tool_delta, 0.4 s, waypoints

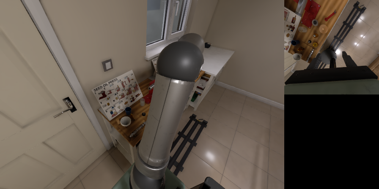R 252 411 548, -1 100 6, 99 2 -11, 70. Base. Head -47 42. Camera 1597, 0 67 74, 100 0 0

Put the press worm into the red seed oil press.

R539453552508528455491
